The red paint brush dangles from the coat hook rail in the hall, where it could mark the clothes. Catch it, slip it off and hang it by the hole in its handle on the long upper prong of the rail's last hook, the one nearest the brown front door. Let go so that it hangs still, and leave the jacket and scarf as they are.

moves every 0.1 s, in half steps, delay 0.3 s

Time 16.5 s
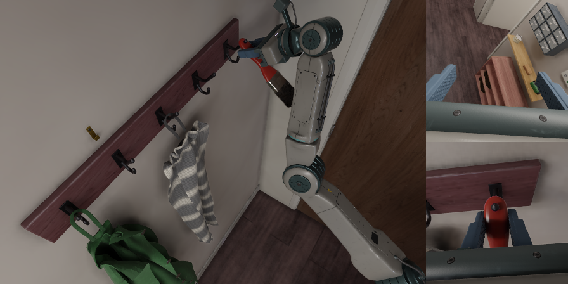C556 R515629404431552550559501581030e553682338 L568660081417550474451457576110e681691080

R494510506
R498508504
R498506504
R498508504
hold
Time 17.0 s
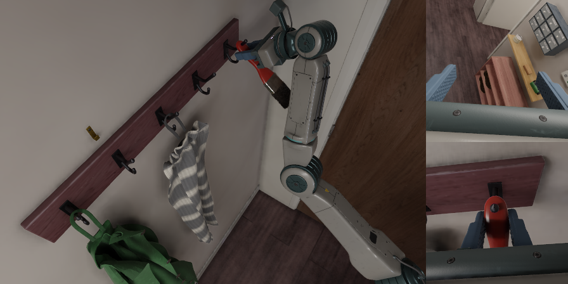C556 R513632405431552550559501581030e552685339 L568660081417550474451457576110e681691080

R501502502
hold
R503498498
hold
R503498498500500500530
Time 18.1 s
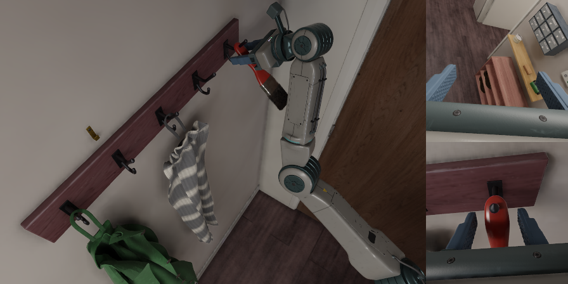C556 R512634406431552550559501581060e552687340 L568660081417550474451457576110e681691080

R512496493502500503500
R523494484505500509500
R540490473511500514500
R552486463515500521540
R564482456519500526540
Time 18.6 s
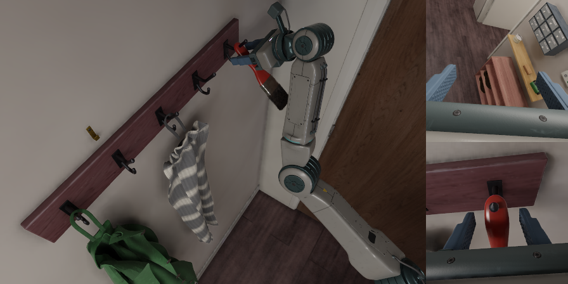C556 R513634405430550550559501581060e551688340 L568660081417550474451457576110e681691080

R570480450521500530540
R573480448522500529540
R572482449521500527529
R561484455517498524500
R551486464514498519500
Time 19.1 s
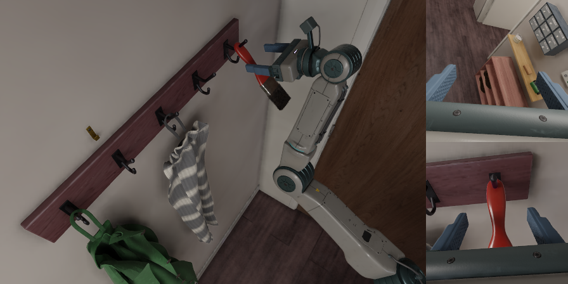C556 R526630396422529556559501581100e550700347 L568660081417550474451457576110e681691080

R533490477
R518494487504500507500
R507498496501500502500
R503498498
hold
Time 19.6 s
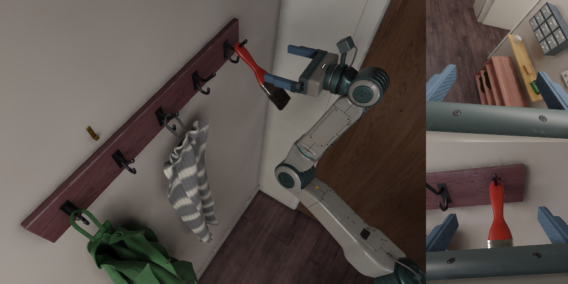C556 R536628389419513558558501581110e553706352 L568660081417550474451457576110e681691080

hold
hold
hold
hold
hold
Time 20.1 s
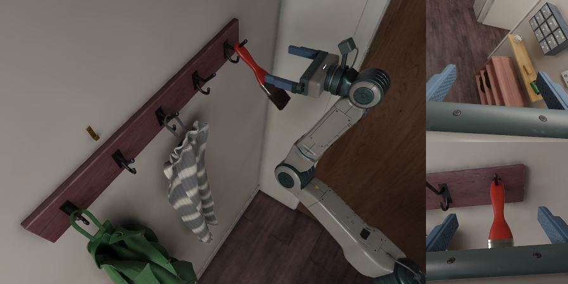C556 R536628389419513558558500581110e553707352 L568660081417550474451457576110e681691080

hold
hold
hold
hold
hold
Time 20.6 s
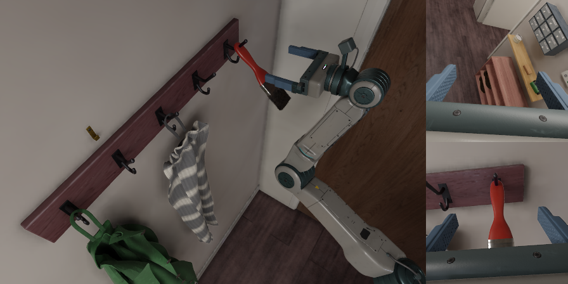C556 R535628389419513558558500581110e553707352 L568660081417550474451457576110e681691080

done
